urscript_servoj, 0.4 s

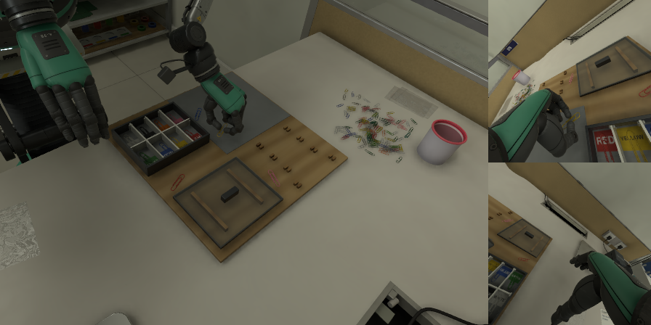R joints 115 28 -85 125 -112 97 -86, 431 9 207, 0 0 -100, 100 0 0, 96, tips 15 -12 123, 21 106 124, 4 106 125, -13 107 122, -28 104 102. L joints -31 109 22 135 39 -63 100, 463 290 40, 4 1 -100, -93 -37 -4, 1, tips 18 -34 107, 19 -55 108, 7 -43 69, -10 -40 61, -21 -40 56. Torso joints 162. Camera 892 -104 609, -43 49 -75, 64 76 13
servoj([2.0150, 0.4958, -1.4824, 2.1841, -1.9547, 1.6861, -1.4925]) # right
rq_move(0) # right
set_thumb([0.015, -0.012, 0.123]) # right
set_index([0.021, 0.106, 0.124]) # right
set_middle([0.004, 0.106, 0.125]) # right
set_ring([-0.013, 0.107, 0.122]) # right
set_little([-0.028, 0.104, 0.102]) # right
servoj([-0.5333, 1.9095, 0.3850, 2.3582, 0.6756, -1.1064, 1.7500]) # left
rq_move(254) # left
set_thumb([0.018, -0.034, 0.107]) # left
set_index([0.019, -0.055, 0.108]) # left
set_middle([0.007, -0.043, 0.069]) # left
set_ring([-0.010, -0.040, 0.061]) # left
set_little([-0.021, -0.040, 0.056]) # left
set_torso([0.162])

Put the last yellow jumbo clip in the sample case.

servoj([2.0147, 0.4963, -1.4828, 2.1834, -1.9551, 1.6856, -1.4934]) # right
servoj([-0.1258, 1.4985, 0.3094, 2.4196, 1.0116, -1.0828, 0.8122]) # left
rq_move(255) # left
set_thumb([0.018, -0.039, 0.103]) # left
set_index([0.020, -0.049, 0.104]) # left
set_middle([0.007, -0.043, 0.066]) # left
set_ring([-0.010, -0.041, 0.058]) # left
set_little([-0.021, -0.041, 0.053]) # left
